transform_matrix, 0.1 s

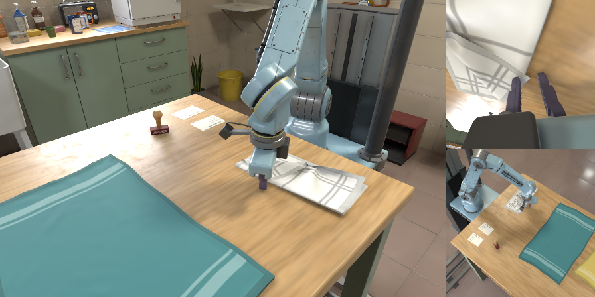R 461 161 17, -9 -5 -99, 85 52 -11, 26. Base. Camera 896 511 415, -57 -64 -52, -74 68 -2
matrix: -0.521 0.849 -0.092 0.461 0.854 0.518 -0.053 0.161 0.003 -0.106 -0.994 0.017; gripper: 0.026
base: 0.000 0.000 0.000

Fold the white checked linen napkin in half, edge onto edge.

matrix: -0.521 0.848 -0.092 0.461 0.854 0.518 -0.053 0.163 0.003 -0.107 -0.994 0.016
